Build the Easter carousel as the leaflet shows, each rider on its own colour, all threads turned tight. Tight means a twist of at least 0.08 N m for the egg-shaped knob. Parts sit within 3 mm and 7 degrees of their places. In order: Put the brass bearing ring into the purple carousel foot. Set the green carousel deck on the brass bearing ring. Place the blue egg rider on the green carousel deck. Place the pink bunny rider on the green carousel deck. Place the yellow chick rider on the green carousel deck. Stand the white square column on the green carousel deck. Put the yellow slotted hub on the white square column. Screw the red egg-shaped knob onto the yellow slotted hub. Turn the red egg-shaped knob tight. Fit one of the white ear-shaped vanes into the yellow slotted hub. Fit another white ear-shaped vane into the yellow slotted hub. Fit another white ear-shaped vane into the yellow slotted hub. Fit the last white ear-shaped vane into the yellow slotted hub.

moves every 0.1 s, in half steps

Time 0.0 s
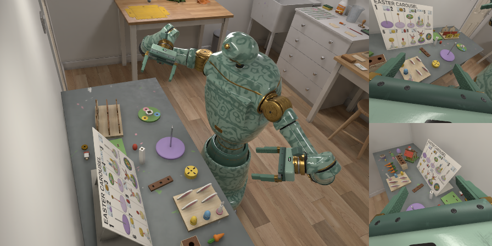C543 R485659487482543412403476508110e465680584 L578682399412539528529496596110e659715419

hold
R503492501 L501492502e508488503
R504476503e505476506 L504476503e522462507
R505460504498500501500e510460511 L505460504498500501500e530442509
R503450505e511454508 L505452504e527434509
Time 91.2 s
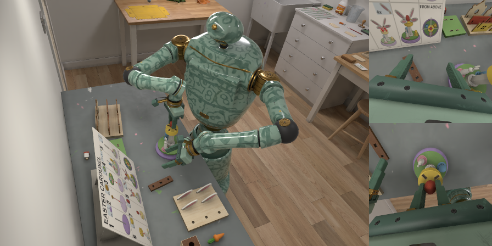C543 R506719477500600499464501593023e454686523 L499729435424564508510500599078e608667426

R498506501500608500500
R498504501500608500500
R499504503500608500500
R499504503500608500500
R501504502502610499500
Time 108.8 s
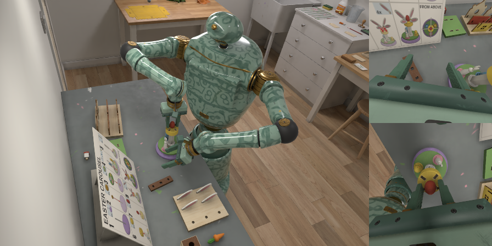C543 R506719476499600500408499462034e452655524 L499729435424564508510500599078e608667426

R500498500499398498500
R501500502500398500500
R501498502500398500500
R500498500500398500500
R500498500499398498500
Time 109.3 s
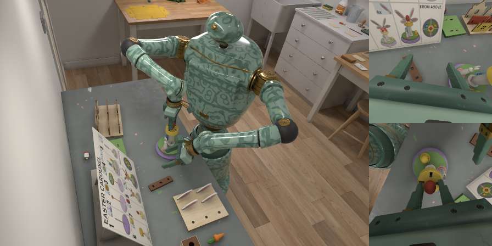C543 R506719476500600500481500402034e453651525 L499729435424564508510500599078e608667426

R501500502500398500500
R501500502500398500500
R502498499500398500500
R500498500500396500500
R501500502500396500500
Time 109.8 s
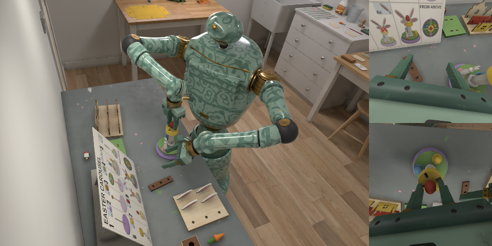C543 R506719476500600500572500431034e454647525 L499729435424564508510500599078e608667426

R501500502500398500500
R500498500500406500500
R500498500500442500500
R501500502500480500500
hold
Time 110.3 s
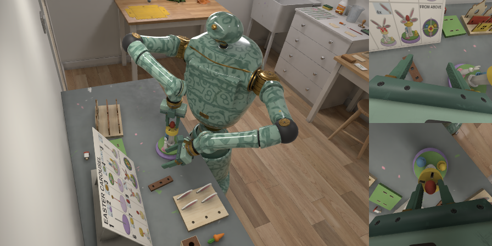C543 R506719476500600500598500479034e455645525 L499729435424564508510500599078e608667426

R500498500500500500480
R500498500
hold
hold
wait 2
R501500502500524500500
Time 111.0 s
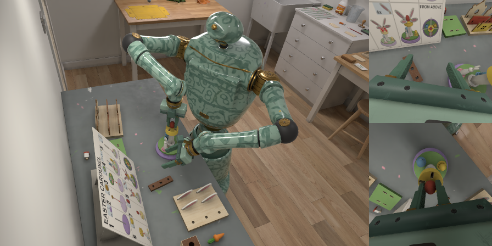C543 R506719476500600500597500477024e455645525 L499729435424564508510500599078e608667426

R501502502500566500500
R501504502500592500500
R501506502500600500500
R501506502500600500500
R501506502500600500500
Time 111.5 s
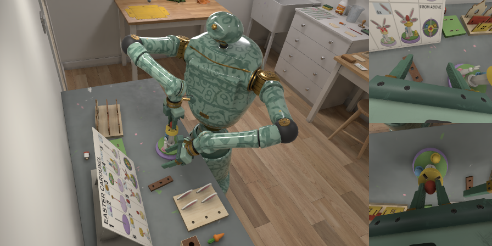C543 R506719476500600499544500410024e454647525 L499729435424564508510500599078e608667427

R501506502502602499500
R501506502502602499500
R501506502500602500500
R500504500500602500500
R500504500500602500500
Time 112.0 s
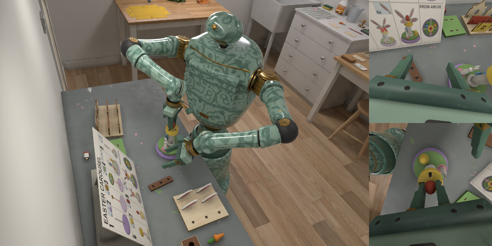C543 R506719476500600500451500413024e453651525 L499729435424564508510500599078e608667427

R500506500500602500500
R500506500500602500500
R500506500500600500500
R500504500500600500500
R500504500500602500500
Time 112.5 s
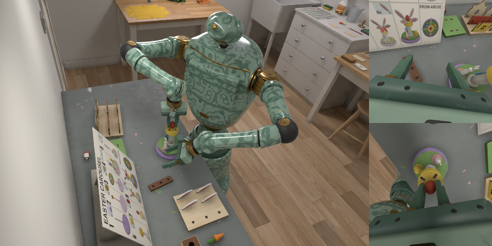C543 R506719477500600500400500491024e452655525 L499729435424564508510500599078e608667426

R500506500500602500500
R500506500500602500500
R500504500502600499500
R500504500502602499500
R500504500500602500500
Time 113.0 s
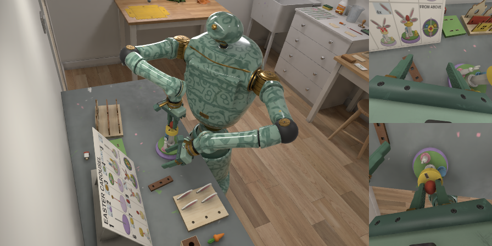C543 R506719476500600500436500577024e451660524 L499729435424564508510500599078e608667426

R500506500500602500500
R500506500500602500500
R500504500501602502500
R500504500500602500500
R500506500500602500500
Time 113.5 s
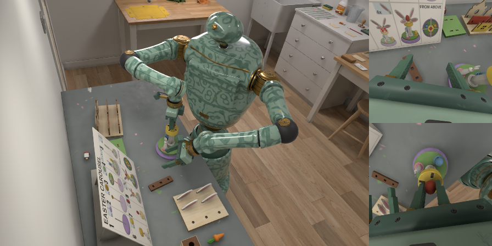C543 R506719476500600500528500596024e451667524 L499729435424564508510500599078e608667426

R500506500502602499500
R501506502500602500500
R499506503500578500500
R501506502502536499500
hold
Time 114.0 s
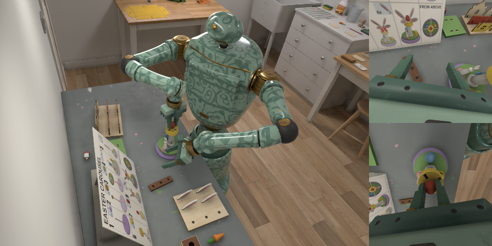C543 R506719476500600500580500560024e451672524 L499729435424564508510500599078e608667426

hold
hold
R501500502500500500510
R501500502500492500500
R499500503502454499500
R499498503500414500500
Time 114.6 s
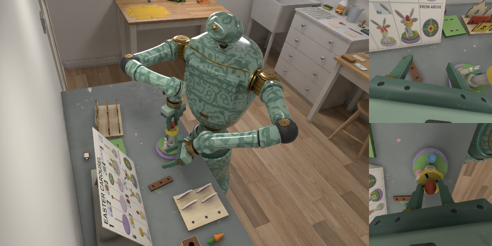C543 R506720476500600500563500577034e451671524 L499729435424564508510500599078e608667426

R500498500500398500500
R500498500500396500500
R500498500500396500500
R501500502500394500500
R501500502499394498500
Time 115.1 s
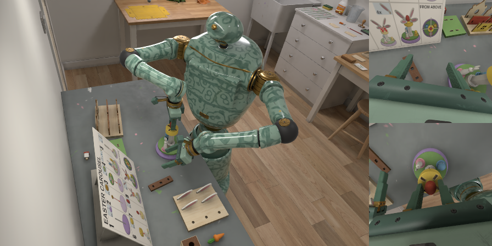C543 R506720476500600500468500595034e451663524 L499729435424564508510500599078e608667426

R501498502499394498500
R500498500500394500500
R500498500500394500500
R500498500498396501500
R501500502498396501500
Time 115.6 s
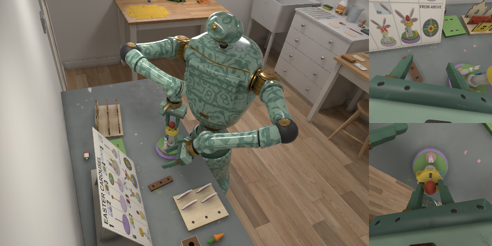C543 R506719476499600500403500523034e452657524 L499729435424564508510500599078e608667426

R501500502500394500500
R501498502500394500500
R500498500499394498500
R500498500499396498500
R501500502500396500500
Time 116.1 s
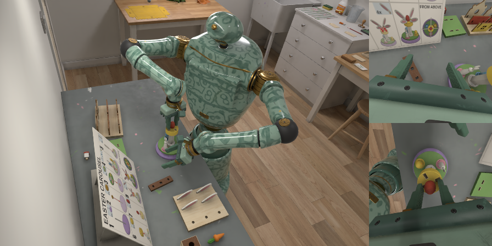C543 R505719476500600499429500430034e452652525 L499729435424564508510500599078e608667426

R503500501500394500500
R502498499500394500500
R500498500500394500500
R499498503500396500500
R501500502500394500500
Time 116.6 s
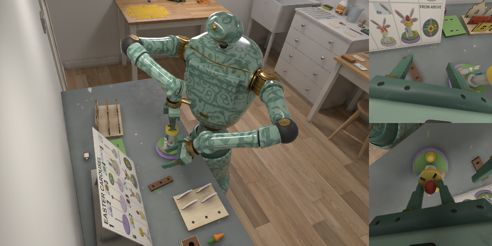C543 R506719476500600500523500403034e454648525 L499729435424564508510500599078e608667426

R501500502500394500500
R500498500499394498500
R500498500499394498500
R501498502500394500500
R501500502498394501500
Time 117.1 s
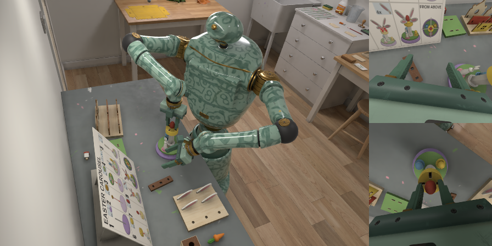C543 R506719476501600500595499469034e455645525 L499729435424564508510500599078e608667426

R500500500498402501500
R500498500500440500500
hold
hold
R501500502500500500480
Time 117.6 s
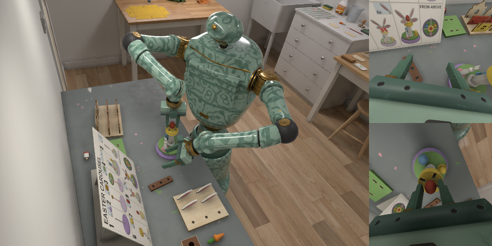C543 R506719476501600500600499505033e455644525 L499729435424564508510500599078e608667426

hold
hold
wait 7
R501502502500526500500
R501506502501570502500
R501508502501598502500
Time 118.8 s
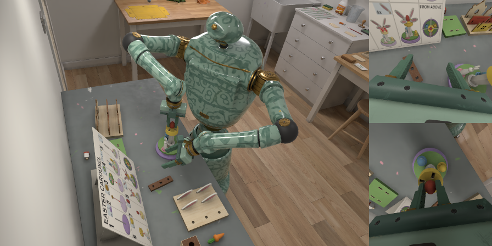C543 R506719476500600500598500480024e455645525 L499729435424564508510500599078e608667427

R501508502502608499500
R501508502502610499500
R501508502502610499500
R501508502502610499500
R501508502503610501500
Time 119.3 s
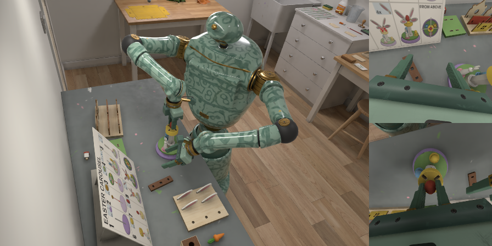C543 R506719476501600500533500406024e454648525 L499729435424564508510500599078e608667426

R501506502503608501500
R501506502500610500500
R501506502500610500500
R501508502502610499500
R501508502502610499500
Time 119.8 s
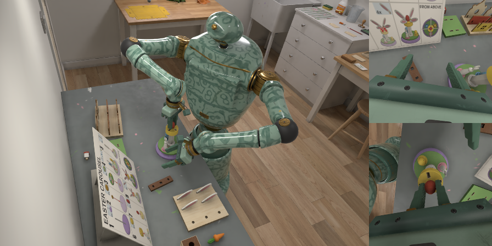C543 R506720477501600500435500424024e453651525 L499729435424564508510500599078e608667426

R501506502502608499500
R501506502503610501500
R501506502503610501500
R501506502502606499500
R500508500500596500500
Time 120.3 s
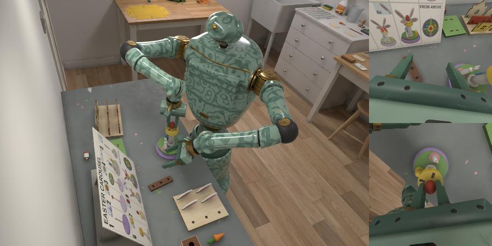C543 R506720477501600500401501516024e452656525 L499729435424564508510500599078e608667426

R500506500500584500500
R500506500502574499500
R500508500502562499500
R500508500500554500500
R500508500500546500500
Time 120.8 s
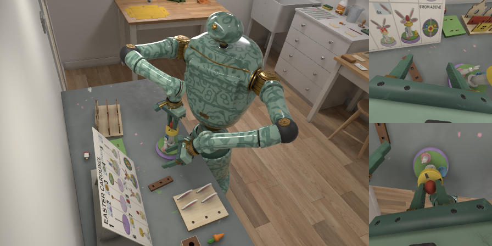C543 R506720477501600499432501573024e451659525 L499729435424564508510500599078e608667427

R500506500500538500500
R498508501500532500500
R498508501502530499500
R498506501503530501500
R500508500501528502500
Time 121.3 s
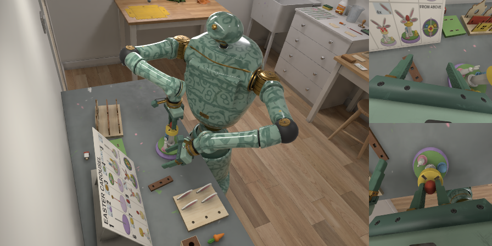C543 R506720476501600500458501591024e451661525 L499729435424564508510500599078e608667427

R501508502500524500500
R499508503500518500500
R499508503500512500500
R499508503502510499500
R500500500500498500500
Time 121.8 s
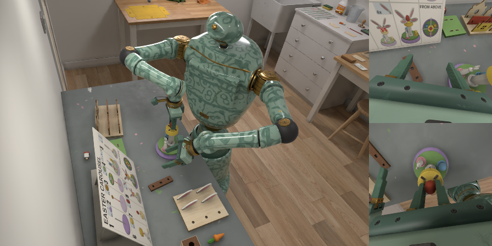C543 R506720476501600499472501596024e450662525 L499729435424564508510500599078e608667426

hold
hold
hold
hold
R501500502500502500500
R501502502500510500500
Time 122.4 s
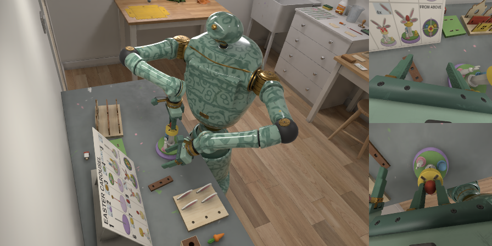C543 R506720476501600499471501596024e451662525 L499729435424564508510500599078e608667426

R500504500500514500500
R500506500500510500500
hold
R500508500
R500508500500502500500
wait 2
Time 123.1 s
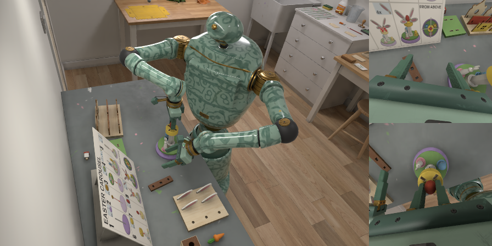C543 R506720476501600499477501597024e451662525 L499729435424564508510500599078e608667427

R501508502500502500519 L514502488501496493500
R501504502 L528504476502492483500
R500482500500500500500 L543506466503488476500
R496460502 L552506462504484473500
R484454508497494504500 L556506460505482470500
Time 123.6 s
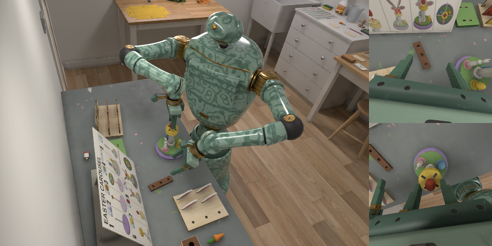C543 R505715477500600499476501597043e450660525 L510730427437577502499496600078e611663427

R465460516496488509500 L557510459506482468500
R444480522494482514500 L556508460503484467500
R427496529491476518500 L555506458503484467460e496468505
R417502532489474522500 L555506458506482468460
R414504534489472522500 L556506460506482468460
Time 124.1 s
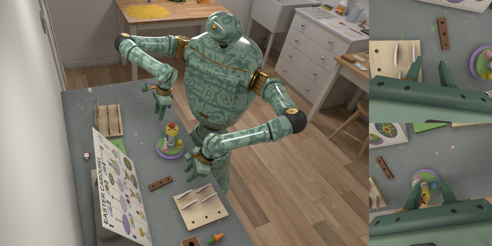C543 R486712483486598489456504590043e443653538 L525733415463593498480494598029e612656428

R416504533490472521500 L557506459503482467488
R417504532489472522500 L557506459503482467500
R417504532486472521500 L557504459504484469500e489496501
R416502533486472521500 L557506459504484469500e488504499
R417502532485474519500 L550516467503484471500e483512498
